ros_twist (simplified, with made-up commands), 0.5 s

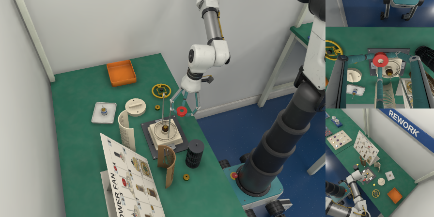R 394 -213 100, 15 1 -99, 45 89 8, 38, tips 0 -23 197, 23 14 198, -23 14 199. Base. Camera 701 428 979, -20 -60 -78, -96 29 3

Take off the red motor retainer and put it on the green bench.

twist: {linear: {x: -0.025, y: -0.171, z: -0.097}, angular: {x: -0.02, y: 0.13, z: 0.00}}
gripper: {position: 0.041}
thumb: {thumb_x: 0.000, thumb_y: -0.002, thumb_z: 0.002}
index: {index_x: 0.000, index_y: 0.003, index_z: 0.002}
middle: {middle_x: 0.000, middle_y: 0.002, middle_z: 0.000}
cmd_vel: {linear: {x: 0.000, y: 0.000}, angular: {z: 0.000}}
